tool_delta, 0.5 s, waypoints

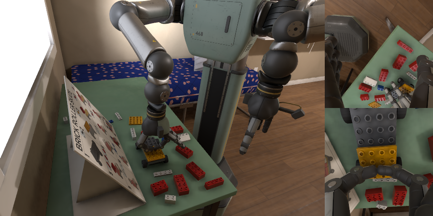R -5 476 517, -1 100 1, 94 0 34, 0, tips 0 -11 130, 23 103 129, 0 4 131, -23 103 129. L 294 360 467, 0 100 1, -62 1 -78, 126, tips 0 76 145, 23 -74 147, 0 -74 147, -23 -74 147. Base. Camera 530, 3 50 86, 100 -5 0

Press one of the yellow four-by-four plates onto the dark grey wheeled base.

R501501511504499500500t500504498i500494505m500497498r500494505 L500500500 B500500500
